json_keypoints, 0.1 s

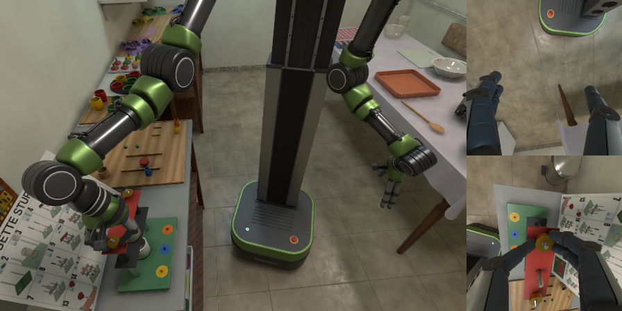R 688 -364 232, 10 -17 -98, 50 -84 20, 20, tips 0 -21 145, 12 16 146, -12 18 146. L 171 390 24, 0 0 -100, -100 0 0, 126, tips 0 75 145, 12 -74 147, -12 -74 147. Base. Camera 896 3 809, -68 -19 -70, -26 97 -2
{"right": {"points": [676.1, -343.6, 349.4, 678.2, -347.2, 227.8, 698.5, -381.1, 235.8], "thumb": [0.0, -20.6, 144.8], "index": [11.5, 15.6, 146.4], "middle": [-11.5, 18.1, 146.4]}, "left": {"points": [170.8, 389.7, 144.1, 97.8, 389.3, 24.0, 243.9, 389.8, 24.1], "thumb": [0.0, 75.2, 145.4], "index": [11.5, -74.1, 146.5], "middle": [-11.5, -74.1, 146.5]}, "base": [0.0, 0.0, 0.000]}

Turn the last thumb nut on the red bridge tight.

{"right": {"points": [692.0, -340.1, 349.3, 690.4, -350.2, 229.1, 687.3, -375.4, 234.0], "thumb": [0.0, -10.8, 141.5], "index": [11.5, 8.5, 143.6], "middle": [-11.5, 9.2, 143.5]}, "left": {"points": [170.5, 389.8, 144.1, 97.7, 389.4, 23.9, 243.8, 389.8, 24.2]}, "base": [-0.1, 0.1, 0.000]}
